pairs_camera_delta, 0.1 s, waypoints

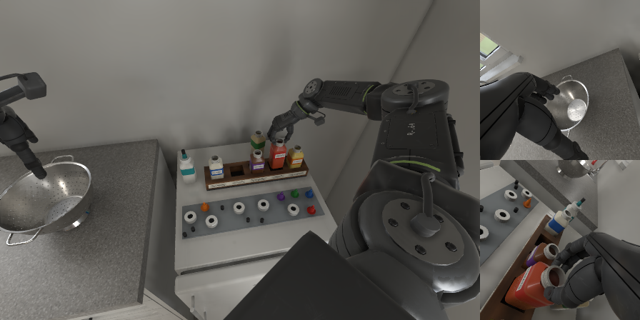R 142 -68 765, 0 68 73, -100 5 -4, 24, tips 12 20 104, 20 57 105, 5 57 105, -9 36 47, -18 34 43. L -329 -9 341, 0 68 73, 67 55 -51, 81, tips 13 10 103, 18 -89 104, 3 -90 105, -11 -90 102, -24 -88 86. Base. Head -42 47. Camera 692, 0 -68 -73

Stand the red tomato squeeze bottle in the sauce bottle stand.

R: position x=+0 y=+3 z=+6 rotation rx=-0.2 ry=+0.4 rz=+0.4 grip=-14 thumb thumb_x=+2 thumb_y=+18 thumb_z=-6 index index_x=-2 index_y=-10 index_z=-3 middle middle_x=+0 middle_y=-9 middle_z=-3 ring ring_x=+1 ring_y=-1 ring_z=+0 little little_x=+1 little_y=-1 little_z=+0 | L: position x=+0 y=+0 z=+1 | base forward=+1 left=+0 turn_left=+0.0 | head pan=+0.1 tilt=-0.1
